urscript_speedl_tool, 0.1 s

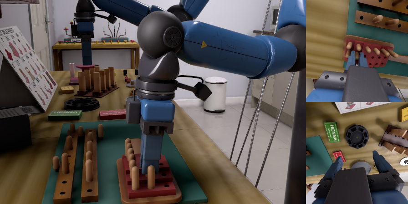R -219 150 1108, 0 100 0, -18 0 98, 94. L -6 256 535, -8 100 -1, -17 0 99, 14. Base. Camera 316, 0 26 97, 100 0 0

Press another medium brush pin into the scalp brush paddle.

speedl(in_tool([0.000, 0.000, 0.000, 0.00, 0.00, 0.00]), a=5) # right
rq_move(0) # right
speedl(in_tool([0.002, 0.002, -0.011, 0.00, 0.00, 0.00]), a=5) # left
rq_move(184) # left
set_base([0.000, 0.000, 0.00])
